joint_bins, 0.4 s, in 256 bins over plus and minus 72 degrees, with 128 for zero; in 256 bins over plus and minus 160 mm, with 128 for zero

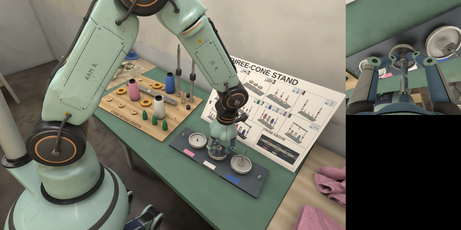R joints 42 25 114 13 34 96, 308 -298 830, 0 0 -100, -84 -54 0, 16, tips 0 -16 146, 15 5 146, -13 10 145. Torso joints 210. Base. Camera -157 -409 1397, 62 42 -66, 55 -84 -1

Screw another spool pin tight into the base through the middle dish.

128 128 128 128 128 124 7 128 121 134 137 133 137 121 134 137 128 128 128 128
